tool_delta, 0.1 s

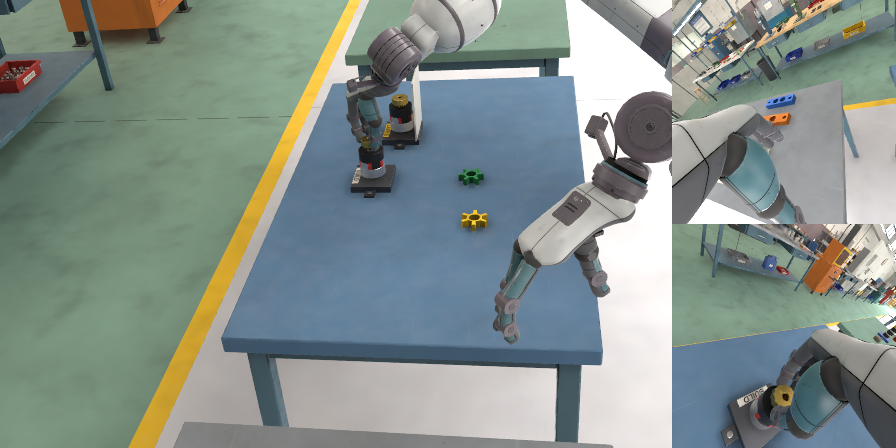R -29 872 1704, 0 100 -1, -43 1 90, 28, tips 21 33 153, 31 82 154, 5 81 154. L 195 706 870, 0 100 0, 92 0 40, 119, tips 22 14 152, 30 -130 154, 6 -130 154. Base. Camera 1845, -6 54 84, 99 11 0

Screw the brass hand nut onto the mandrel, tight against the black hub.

R501502502500500500485t503518496i499488497m501495498 L500499501 B500500500
